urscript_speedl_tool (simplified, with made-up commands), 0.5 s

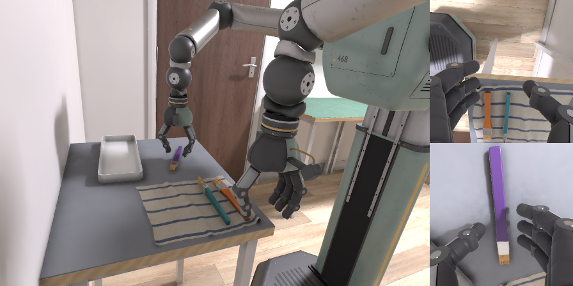R -94 344 804, 2 100 0, 100 -2 -1, 40, tips 0 -30 145, 23 28 147, 0 28 147, -23 28 147. L 118 278 411, 0 100 0, -92 0 -38, 55, tips 0 37 145, 23 -36 146, 0 -36 146, -23 -36 146. Base. Camera 380, 3 36 93, 100 -9 0

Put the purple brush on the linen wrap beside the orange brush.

right: speedl(in_tool([0.004, 0.001, 0.037, 0.00, 0.00, 0.00]), a=5)
right: rq_move(193)
right: set_thumb([0.000, 0.010, -0.001])
right: set_index([0.000, -0.007, -0.001])
right: set_middle([0.000, -0.005, -0.001])
right: set_ring([0.000, -0.007, -0.001])
left: speedl(in_tool([0.000, 0.000, 0.000, 0.00, 0.00, 0.00]), a=5)
left: rq_move(142)
left: set_thumb([0.000, 0.000, 0.000])
left: set_index([0.000, 0.000, 0.000])
left: set_middle([0.000, 0.000, 0.000])
left: set_ring([0.000, 0.000, 0.000])
set_base([0.000, 0.000, 0.000])
